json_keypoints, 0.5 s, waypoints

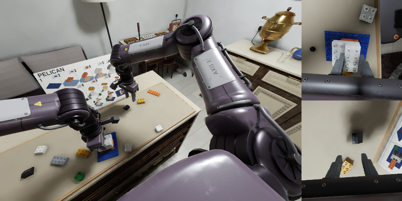R 585 -210 94, 0 0 -100, 93 36 0, 44. L 406 19 82, 0 0 -100, -97 26 0, 31. Base. Camera 123 -46 581, 56 -38 -73, -56 -83 0
{"right": {"points": [585.1, -209.6, 213.6, 555.7, -220.9, 93.6, 615.1, -198.2, 93.7]}, "left": {"points": [405.3, 19.1, 202.3, 381.2, 25.5, 82.2, 430.1, 12.4, 82.4]}, "base": [0.0, 0.0, 0.000]}

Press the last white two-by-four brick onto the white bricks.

{"right": {"points": [585.1, -209.5, 213.3, 555.7, -220.9, 93.2, 615.0, -198.1, 93.4]}, "left": {"points": [405.7, 21.0, 203.0, 362.2, 32.5, 82.9, 449.8, 9.4, 83.1]}, "base": [-0.2, 0.1, 0.000]}
